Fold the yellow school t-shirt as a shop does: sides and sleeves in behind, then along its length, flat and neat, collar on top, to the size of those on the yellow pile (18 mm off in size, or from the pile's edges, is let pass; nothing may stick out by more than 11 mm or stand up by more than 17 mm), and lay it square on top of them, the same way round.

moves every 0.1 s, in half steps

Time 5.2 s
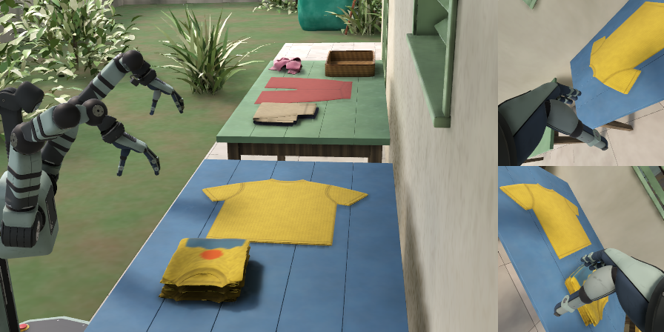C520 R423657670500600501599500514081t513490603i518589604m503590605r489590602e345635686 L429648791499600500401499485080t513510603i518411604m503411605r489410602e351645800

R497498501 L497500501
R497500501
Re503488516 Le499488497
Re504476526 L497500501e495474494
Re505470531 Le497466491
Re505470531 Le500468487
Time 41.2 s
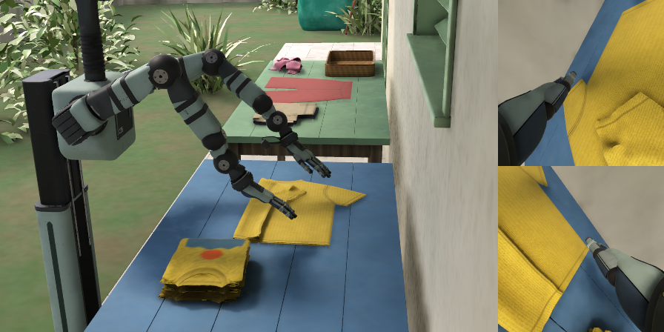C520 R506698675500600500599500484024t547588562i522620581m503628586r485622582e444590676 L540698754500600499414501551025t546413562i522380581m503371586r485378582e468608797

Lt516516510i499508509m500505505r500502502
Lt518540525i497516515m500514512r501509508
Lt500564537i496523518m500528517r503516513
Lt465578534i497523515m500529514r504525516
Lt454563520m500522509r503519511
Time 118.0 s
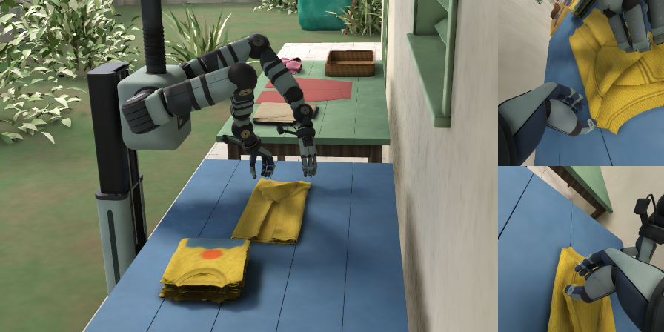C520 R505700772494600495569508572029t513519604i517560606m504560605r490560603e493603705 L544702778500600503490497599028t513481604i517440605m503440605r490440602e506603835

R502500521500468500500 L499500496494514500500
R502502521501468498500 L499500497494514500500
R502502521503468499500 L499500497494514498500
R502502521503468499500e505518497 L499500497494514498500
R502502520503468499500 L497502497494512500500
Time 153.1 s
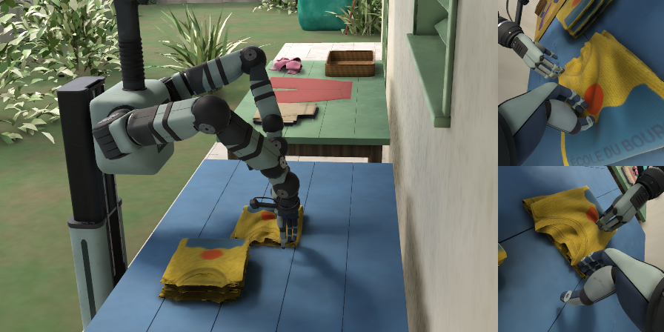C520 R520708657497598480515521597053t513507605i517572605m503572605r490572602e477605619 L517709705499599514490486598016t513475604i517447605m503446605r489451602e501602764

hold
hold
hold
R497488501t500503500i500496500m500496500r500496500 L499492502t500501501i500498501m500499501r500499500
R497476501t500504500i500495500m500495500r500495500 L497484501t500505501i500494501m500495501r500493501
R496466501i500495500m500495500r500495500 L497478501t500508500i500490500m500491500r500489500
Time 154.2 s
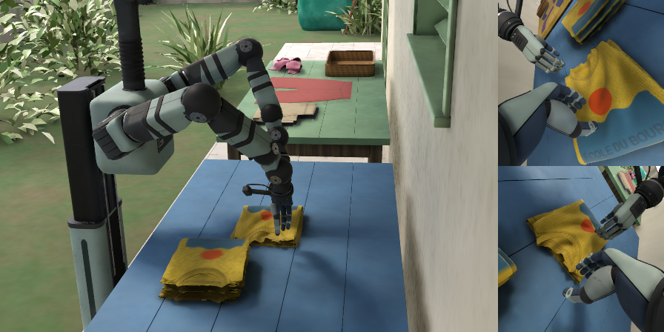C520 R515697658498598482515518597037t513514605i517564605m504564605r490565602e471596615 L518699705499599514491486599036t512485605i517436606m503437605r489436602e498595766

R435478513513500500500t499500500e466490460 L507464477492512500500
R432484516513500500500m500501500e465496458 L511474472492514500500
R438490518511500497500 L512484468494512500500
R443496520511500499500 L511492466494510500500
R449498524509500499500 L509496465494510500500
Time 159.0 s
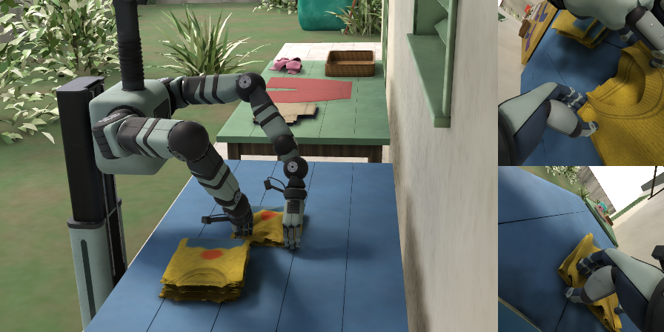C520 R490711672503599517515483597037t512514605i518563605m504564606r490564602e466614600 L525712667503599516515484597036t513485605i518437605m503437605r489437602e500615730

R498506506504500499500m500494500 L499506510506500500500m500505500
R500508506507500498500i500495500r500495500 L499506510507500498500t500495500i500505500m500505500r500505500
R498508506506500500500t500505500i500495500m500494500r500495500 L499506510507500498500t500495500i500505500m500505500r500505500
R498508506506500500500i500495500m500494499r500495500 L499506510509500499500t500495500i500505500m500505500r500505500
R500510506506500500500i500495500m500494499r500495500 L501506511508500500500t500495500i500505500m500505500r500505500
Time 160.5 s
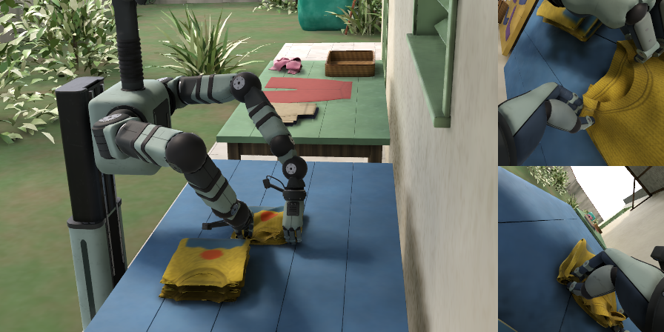C520 R491711675505595531515469594008t513524605i518542606m503546606r490542603e464620597 L525712670505595532514468594007t512476605i518456606m503457606r489460603e497614724

R497514501t503527490i498485493m501491495 L500506508502500501500i500506499m500506499
Rt504535484i498480490m501488495 Lt501490498m500504498
Rm501489495 L500504506t503477493i499510496m501506497
Lt505466486i498517492m501510494
Rt505532484i498480490m500489495 Lt505463483i498518491m501511494
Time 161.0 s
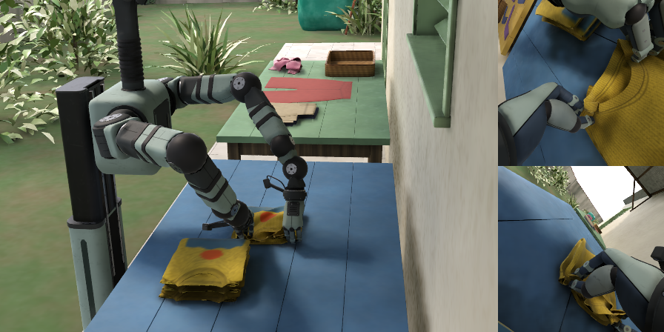C520 R491711675506595531514468594002t511528604i517541605m505544605r489539603e464621597 L525712671505595532515467593003t512475605i518460605m504459606r489462602e497614724

Rt505533484 Li498518491
hold
Li498518490m499512493
hold
Lt505464483i498519490
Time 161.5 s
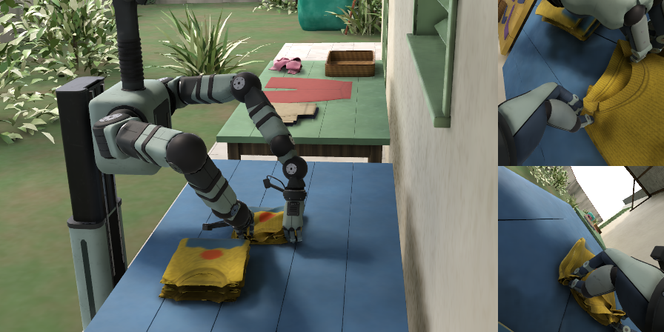C520 R491711675506595531515468594001t512528604i518541605m507543605r490539603e464621597 L525712671505594532514467593002t511474605i518459605m503459606r489462602e497614724

hold
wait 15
R494506500e497508497 L499500504
R494502500 L499494504498500499500
R494494500497500503500 L499488502496500501500
R495486503 L499480502m502513493
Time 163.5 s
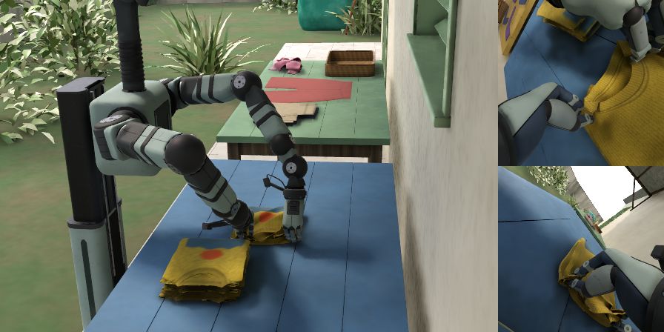C520 R491710675505595530515469594001t512529604i518541605m507544606r490539603e463620597 L525711671505595531515468594002t511473605i518459605m503459606r489462602e497613725

R495480503496500501500 L499476504496500501500
R495476503496498501500i497480489 L497474503
R497474503m497489494 L497474503496500501500t505464482i497520489
R497474503497500501500 L499474502496500501500
R499476502496500501500 L499476502496500501500
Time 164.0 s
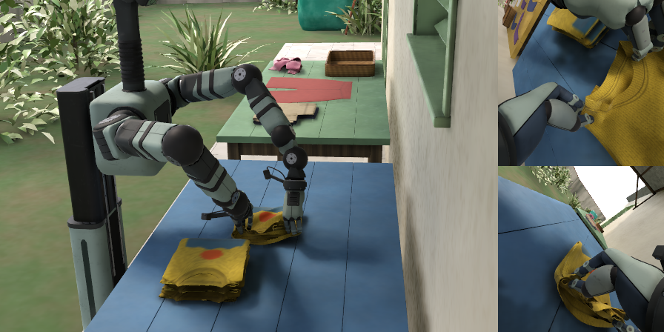C520 R490704675504596528515472595001t512529604i518541605m507544606r490539603e462615596 L525705671504596528515472595001t512473605i518459605m502459606r489462602e497608728

R499478502 L499478504
R499482504498500499500 L499482504497500501500
R497486501 L499486502
L497492501498500499500
R497496501 L497496501
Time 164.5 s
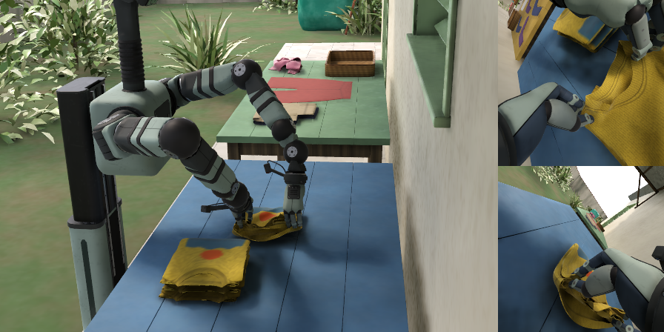C520 R491700675504596526515474595001t512529604i518541605m507544606r490539603e461611596 L525701671504596526515474595001t512473605i518459605m502459606r489462602e497605730

hold
hold
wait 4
R499492504 L499492504
R499484504 L498482506
R498476506497500501500 L498474506498500499500
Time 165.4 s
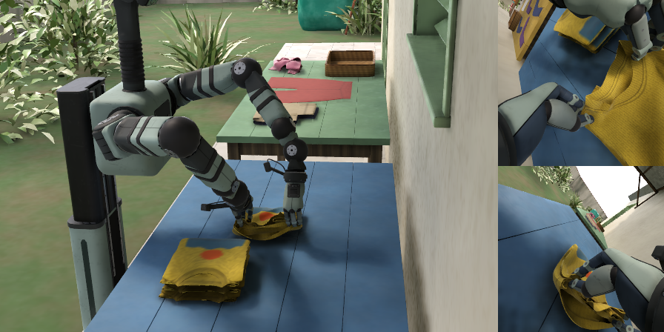C520 R491699675504596526515474595001t512529604i518541605m507544606r490539603e460610596 L525699671504597526515474595001t512473605i518459605m502459606r489462602e497604730

R498472508 L498472508
R500468508 L500468508
R500466508498500499500 L501466511
R501462511 L501462511497500501500
R500460515 L498460512
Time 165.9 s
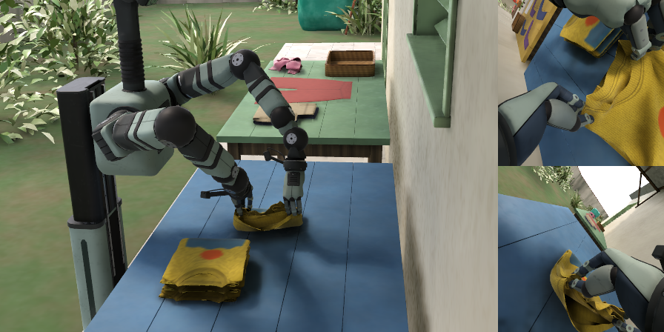C520 R491690677504597525515475596000t512529604i518540605m507544606r490539603e458604597 L526691673504597525515475596001t512473605i518459605m502459607r489462602e496598734

R499456516497500501500 L500456515
R499456516 L499454516498502499500
R499454516498500499500 L500454519
R500452519498500499500e496474507 L502452520497500501500
R502450521497500501500e497474510 L502450521e497476529
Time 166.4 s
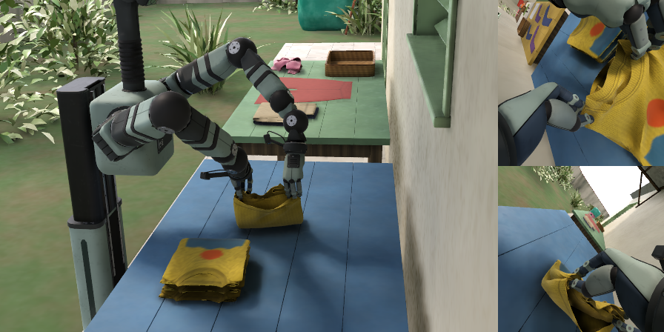C520 R491679681504597523515477596000t512529604i518540605m507544606r490539603e456596598 L526679676504597523515477596001t512473605i518459605m502459607r489462602e494590739

R502452526497500501500 L502450526498500499500
R501452530 L501452530498500499500
R501450532496498501500 L502450532497500501500
R502452534 L502452534497500501500
R503452537498500499500 L503454537
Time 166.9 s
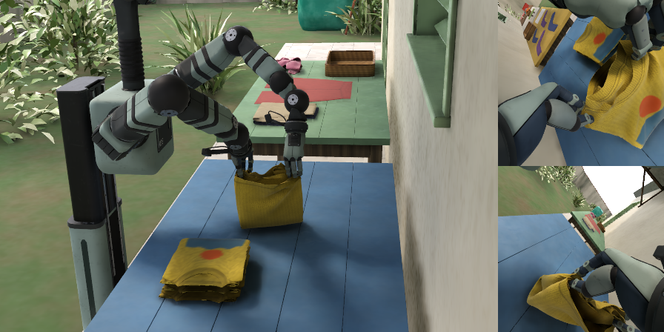C520 R492666688503598520515480597000t511529604i518540605m507544606r490539603e456588604 L527667683503598521515479597001t512473605i518459605m502459607r489462602e491583748

R503454537498500499500 L505456537498500499500
R503456537 L505456537497500501500
R505460537 L503458537497500501500
R503462537497500501500 L503460537
R504464535 L503464537
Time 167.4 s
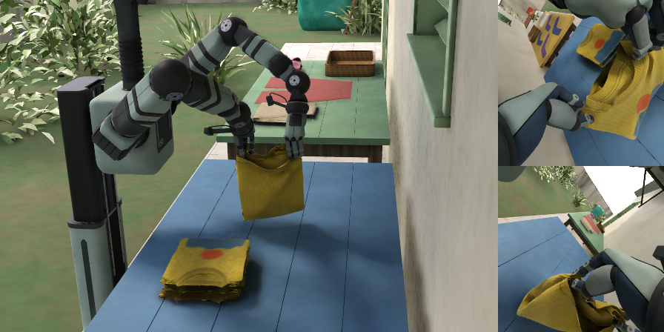C520 R494656696503598519515481597000t511529604i518540605m507544606r490539603e457581611 L529657692503598519515481597001t512473605i518458605m502459607r489462602e487577757

R504466535 L504466535498500499500
R502468532 L502468532
R502470532 L502470532
R501474530498500499500 L501474530
R502476528 L502476528
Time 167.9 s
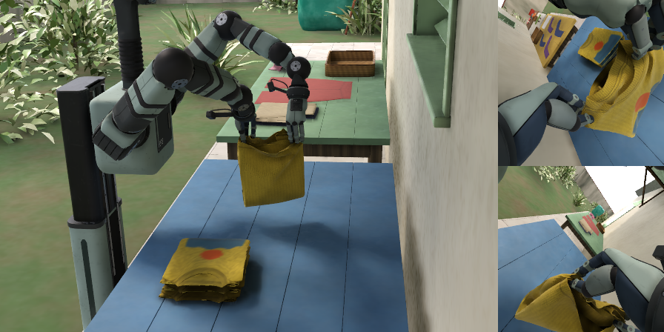C520 R495647706503598518515482597000t511529604i518540605m507544606r490539603e457576618 L530648701503598518515482597001t512473605i518458605m502459607r489462602e484573763

R500480525 L502478526
R502482521 L502482521
R500486519 L500484519
R500488515 L500488515500500500500
R500492508 L500492508
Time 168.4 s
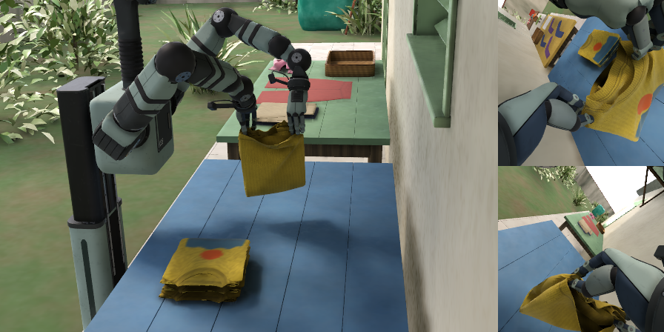C520 R496643711503598518515482597000t511529604i518540605m507544606r490539603e458574622 L531644707503598518515482597001t512473605i518458605m502459607r489462602e482572766

hold
L498498499
hold
hold
hold
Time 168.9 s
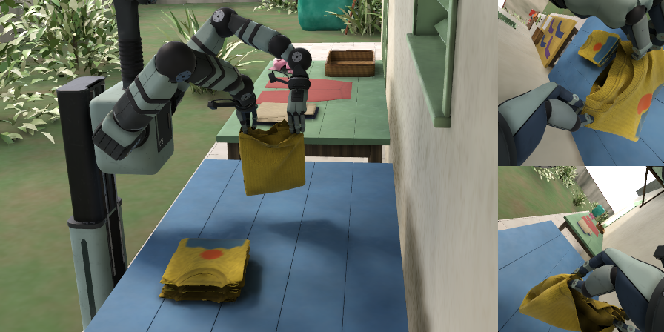C520 R496643711503598518515482597000t511529604i518540605m507544606r490539603e458574622 L531643707503598518515482597001t512473605i518458605m502459607r489462602e482572767

hold
R497498501
hold
hold
hold
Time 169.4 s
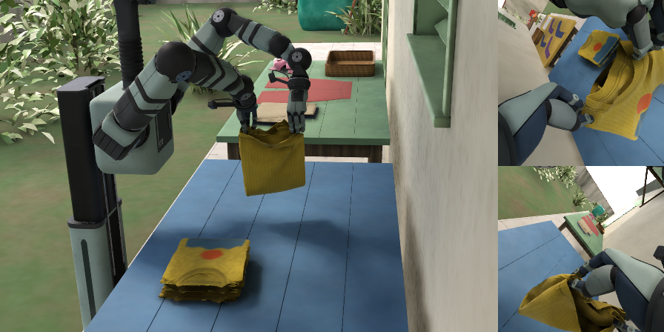C520 R496643712503598518515482597000t511529604i518540605m507544606r490539603e458574623 L531643707503598518515482597001t512473605i518458605m502459607r489462602e481572767

L496498499
hold
hold
hold
hold
hold
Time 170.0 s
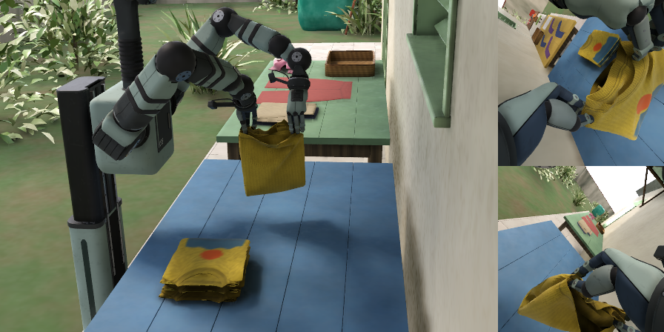C520 R496643712503598518515482597000t511529604i518540605m507544606r490539603e458574623 L531643707503598518515482597001t512473605i518458605m502459607r489462602e481572766

hold
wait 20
R497498503 L499498504498500499500
R495496509 L499498510
R495496515503500499500 L502498515
R494494519504500499500 L501498517497500501500
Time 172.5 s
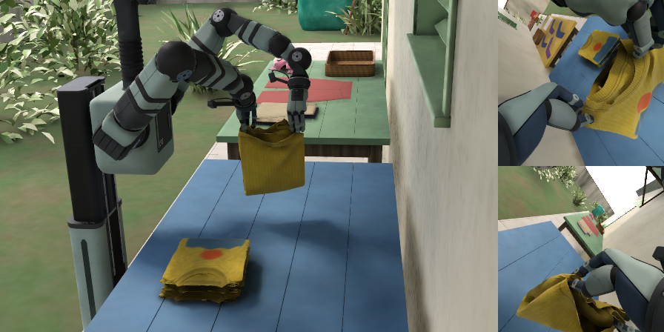C520 R496642713503598518515482597000t511529604i518540605m507544606r490539603e459574624 L532643709503599517515483597001t512473605i518458605m502459607r489462602e481572768

R493494521 L502498520
R495492522504500499500 L504498522
R493494523504500499500 L503496524498500499500
R493494523504500499500 L502496521
R493494521504500499500 L502498521
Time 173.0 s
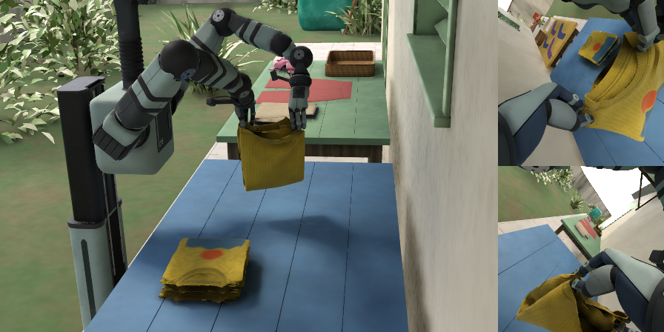C520 R495641719503598522515478596000t511529604i518540605m507544606r490538603e460574626 L533643714502599515515485598001t512473605i518458605m502459607r489462602e481572772

R494494519 L502498520498500499500
R495494515503500499500 L502498513
R496496511503500499500 L501498511
L498498506500500500500
Re506508495
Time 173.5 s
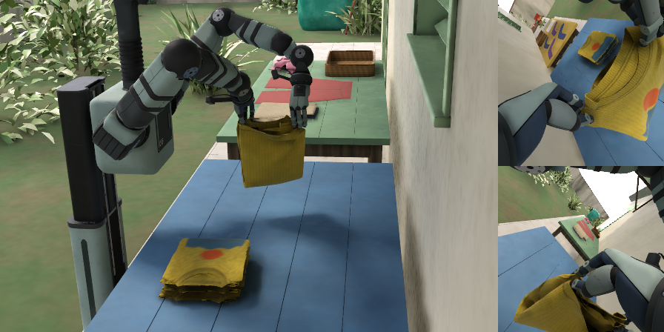C520 R495640723504597524515476596000t511529604i518540605m507544606r490538603e461573628 L534643718502599514515486598001t512473605i518458605m502459607r489462602e480572774

hold
R496498499
hold
L498498499
hold
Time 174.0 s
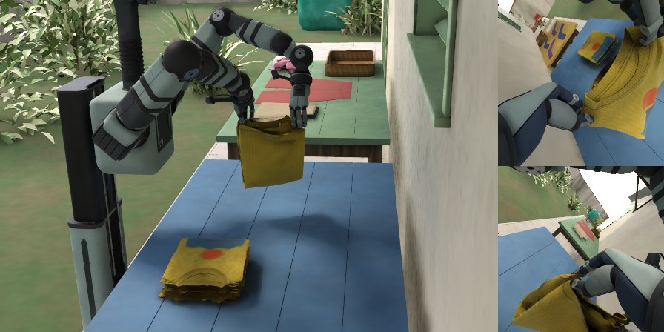C520 R494640723504597524515476596000t511529604i518540605m507544606r490538603e462574628 L534643718502599514515486598001t512473605i518458605m502459607r489462602e480572774

hold
hold
hold
B498496500
B495487500
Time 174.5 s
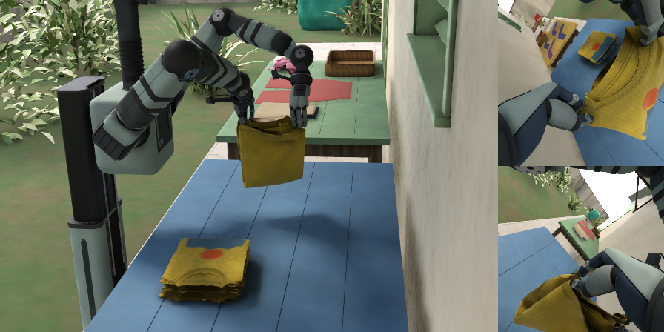C520 R494640723504597524515476596000t511529604i518540605m507544606r490538603e461574628 L534643718502599514515486598001t512473605i518458605m502459607r489462602e480572774

B490476501
B486465501
B482455501
B479447501
B476441501
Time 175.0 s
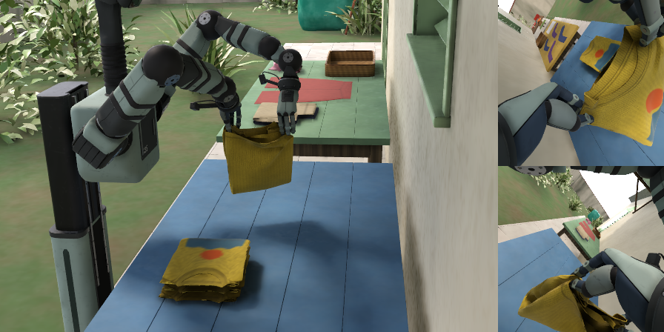C520 R483640705504597524515476596000t511529604i518540605m507544606r490538603e450574609 L522643700502599514515486598001t512473605i518458605m502459607r489462602e469572756

B475439501
B475439501
B476441501
B478445501
B481451501
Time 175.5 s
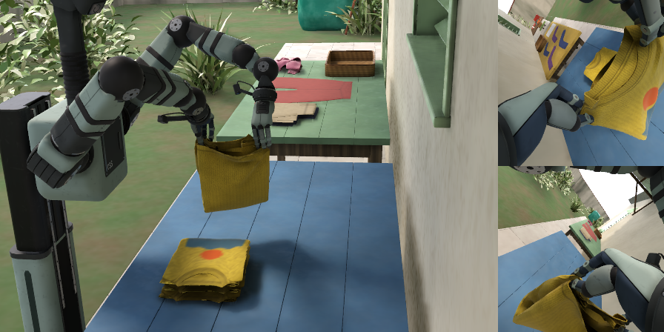C520 R465640676504597524514476596000t511529604i518540605m507544606r490538603e434574581 L505643671502599514515486598001t512473605i518458605m502459607r489462602e451572727

B484460501
B488470500
B492481500
hold
hold
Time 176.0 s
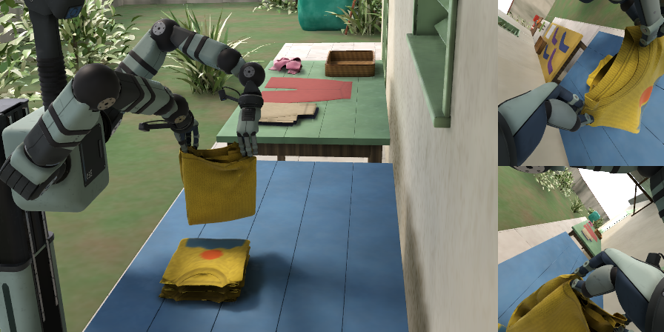C520 R457640663504597524514475596000t511529604i518540605m507544606r490538603e426574568 L497643658502599514514485598001t512473605i518458605m502459607r489462602e443573714

hold
hold
hold
hold
hold
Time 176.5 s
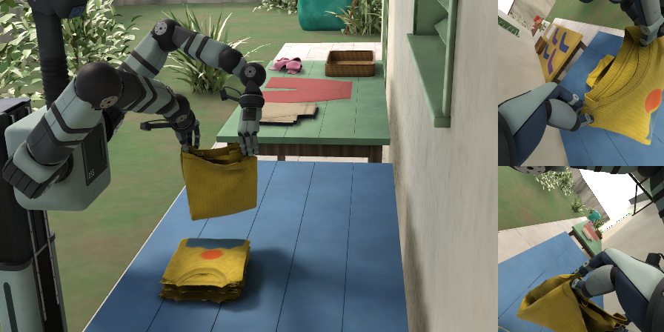C520 R458640664504597524514476596000t511529604i518540605m507544606r490538603e426574569 L497643659502599514515486598001t512473605i518458605m502459607r489462602e443572715

hold
hold
hold
hold
hold
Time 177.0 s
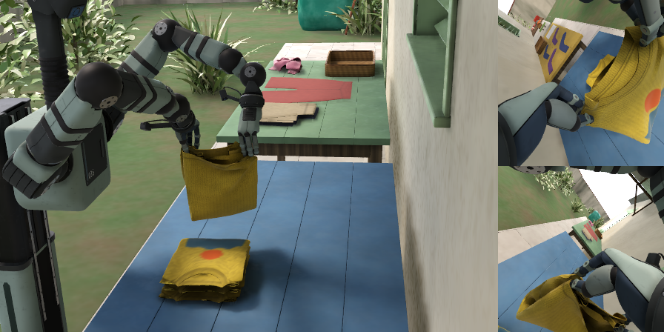C520 R458640664504597524514476596000t511529604i518540605m507544606r490538603e426574568 L497643659502599514514486598001t512473605i518458605m502459607r489462602e443572715

hold
hold
hold
hold
hold
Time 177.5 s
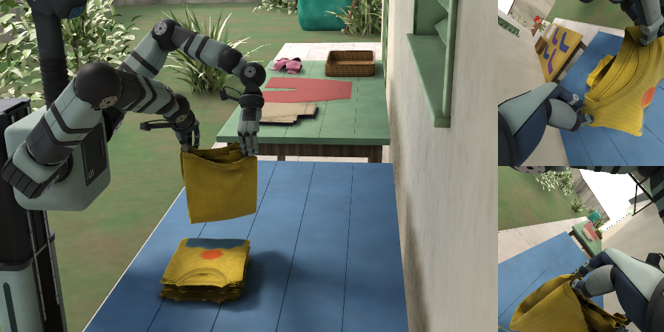C520 R458640664504597524514476596000t511529604i518540605m507544606r490538603e426574568 L497643659502599514514486598001t512473605i518458605m502459607r489462602e443572715

hold
hold
hold
hold
hold
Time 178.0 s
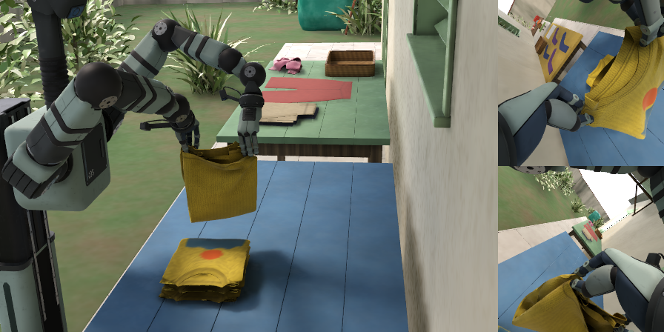C520 R458640664504597524514476596000t511529604i518540605m507544606r490538603e426574568 L497643659502599514514486598001t512473605i518458605m502459607r489462602e443572715

hold
hold
hold
hold
hold
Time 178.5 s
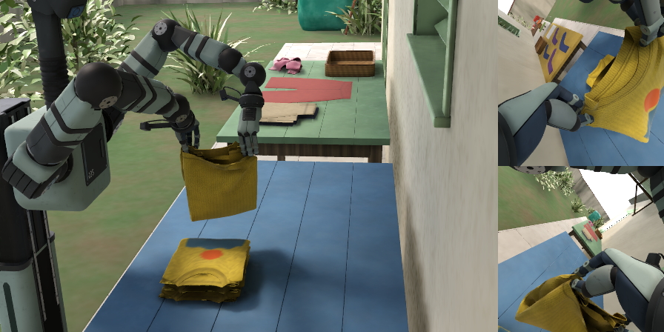C520 R458640664504597524514476596000t511529604i518540605m507544606r490538603e426574568 L497643659502599514514486598001t512473605i518458605m502459607r489462602e443572715

hold
hold
hold
hold
hold
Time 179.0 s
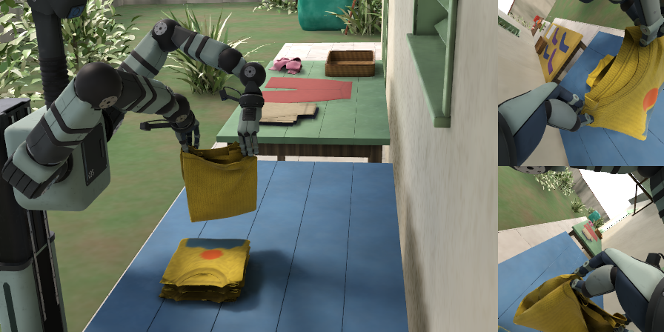C520 R458640664504597524514476596000t511529604i518540605m507544606r490538603e426574568 L497643659502599514514486598001t512473605i518458605m502459607r489462602e443572715

hold
hold
hold
hold
hold
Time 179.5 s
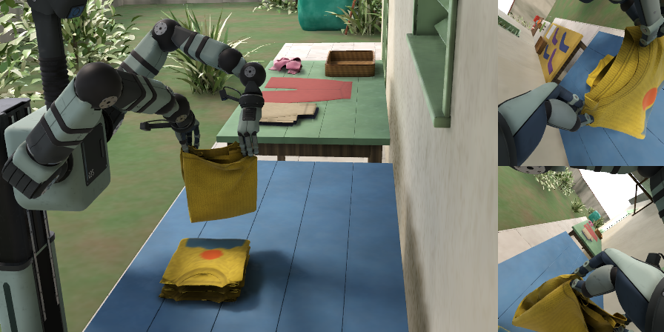C520 R458640664504597524514476596000t511529604i518540605m507544606r490538603e426574568 L497643659502599514514486598001t512473605i518458605m502459607r489462602e443572715

R497504503 L496504499
R498512508 L496510499
R497516510 L498516499
R497518510 L498518499
R498520508 L496520499
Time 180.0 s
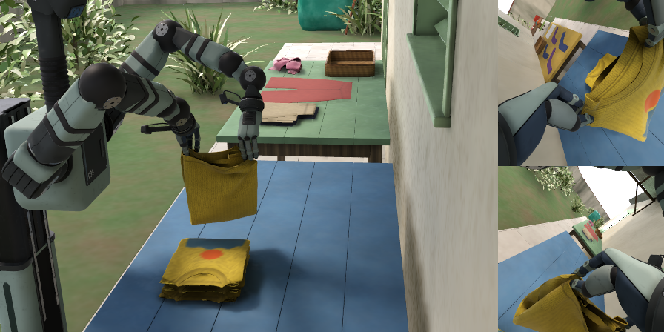C520 R458643666504597524514476596000t511529604i518540605m507544606r490538603e428575571 L497646659502599514515486598001t512473605i518458605m502459607r489462602e444573715

R498522508500502500500 L496520499
R498522508 L496520499
R496522505 L496522499
R497522503 L499522497503502499500
R497520501 L497522497
